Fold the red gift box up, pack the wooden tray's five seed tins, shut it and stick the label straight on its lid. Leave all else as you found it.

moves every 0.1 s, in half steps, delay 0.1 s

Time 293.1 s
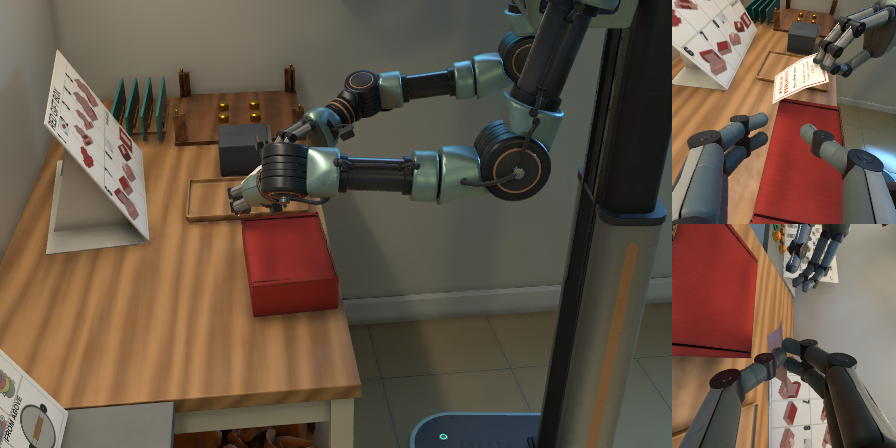C529 R476664594433534434465407488000t500494644i512506646m488506646e593624631 L470662558476560576596500530034t500526645i512475646m488475647e563622513

B472555471
B475550473
B478542477
B482534482
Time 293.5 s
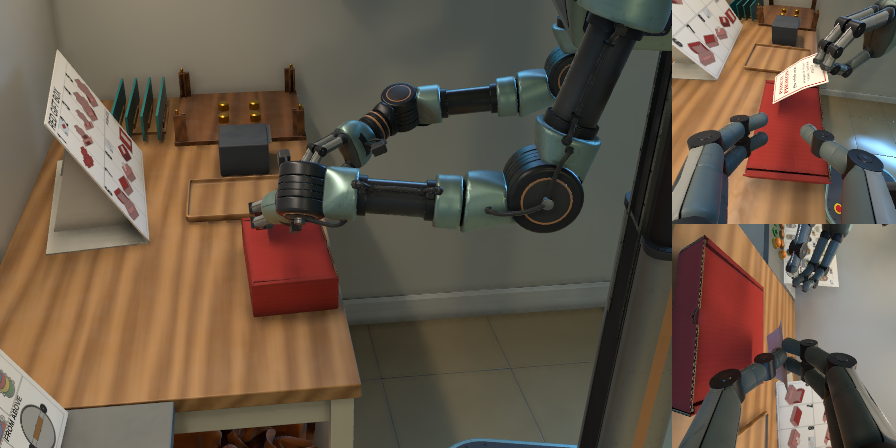C529 R489664580427534440464407491000t500494644i512506646m488506646e608624608 L480662544483560578598500521034t500526645i512475646m488475647e568622492

B488523488
B494512494
hold
R498500507
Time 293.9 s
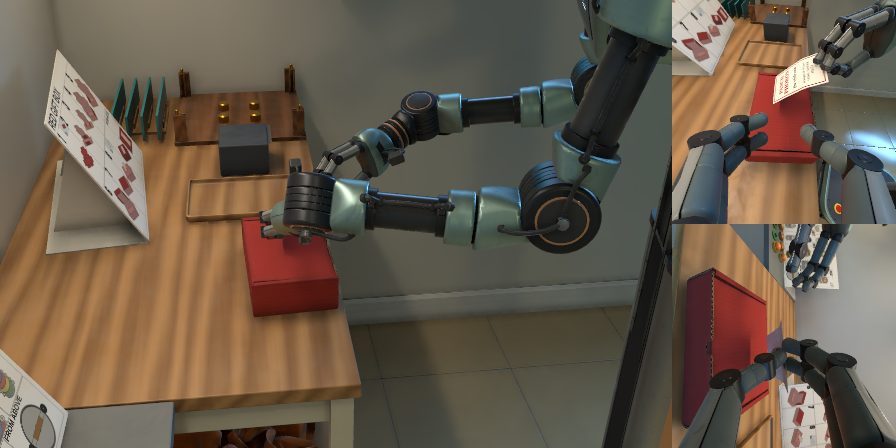C529 R495663573425534444463407493000t500494644i512506646m488506646e615624596 L484662538486560579599500517034t500526645i512475646m488475647e570622483

hold
hold
hold
hold
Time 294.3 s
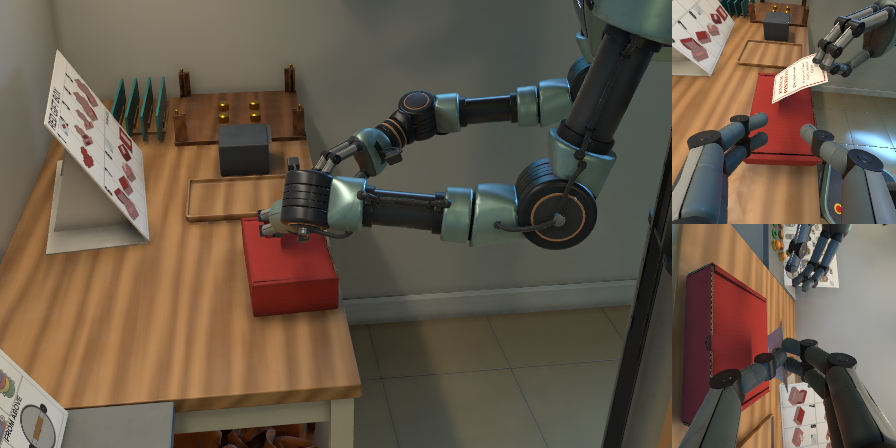C529 R494664575425534443463407493000t500494644i512506646m488506646e615624596 L483662540486561578599500517034t500526645i512475646m488475647e570622483

hold
hold
hold
hold
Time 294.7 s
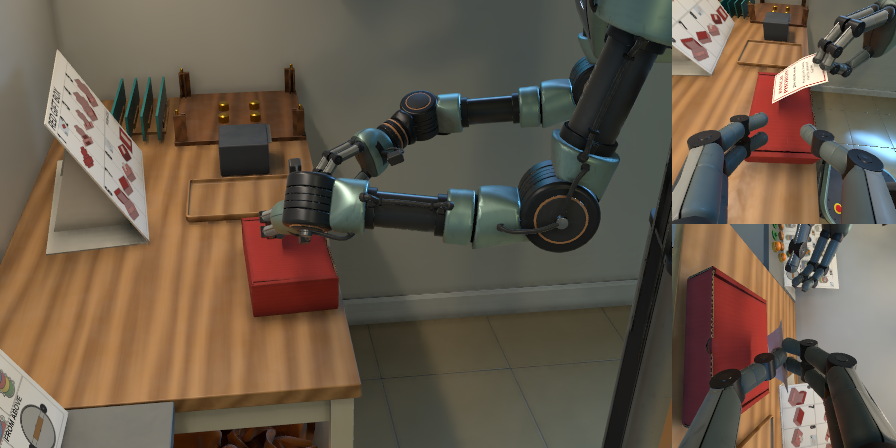C529 R495664574425534443463407493000t500494644i512506646m488506646e615624596 L484662539486560579599500517034t500526645i512475646m488475647e571622483

hold
L504498499
hold
R503498500
